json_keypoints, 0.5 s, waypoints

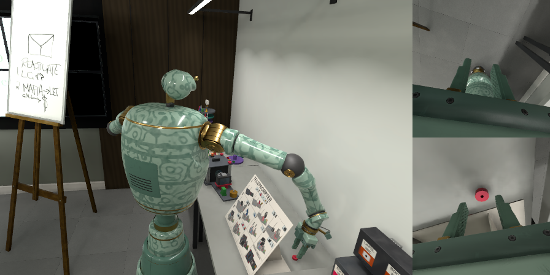R 157 -623 46, -13 22 -97, -85 -53 0, 47. L 428 606 185, 0 0 -100, 69 -73 0, 35. Base. Camera -870 -686 919, 82 45 -35, 49 -87 4
{"right": {"points": [172.8, -649.8, 161.5, 185.2, -605.3, 45.8, 128.1, -640.7, 45.5]}, "left": {"points": [427.8, 605.6, 304.7, 446.4, 586.0, 184.7, 408.9, 625.6, 184.8]}, "base": [0.0, 0.0, 0.000]}

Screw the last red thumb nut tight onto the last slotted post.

{"right": {"points": [169.8, -646.8, 134.4, 181.4, -603.0, 18.3, 124.5, -638.9, 18.6]}, "left": {"points": [428.0, 606.0, 304.4, 446.6, 586.3, 184.3, 409.1, 625.9, 184.4]}}
